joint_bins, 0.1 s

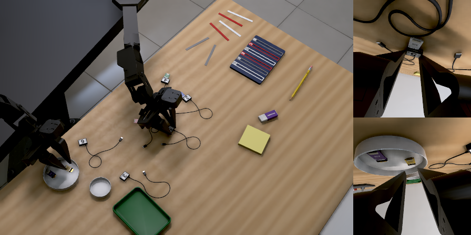R joints 52 13 143 -105 37 142, 363 -273 31, 75 1 -66, -8 99 -8, 22. L joints 53 66 34 -38 59 70, 548 -3 16, 65 1 -76, -4 100 -2, 25. Camera 875 -709 1279, -22 50 -84, 86 51 7

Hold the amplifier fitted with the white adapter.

128 128 128 128 128 128 83 128 128 128 128 128 128 57
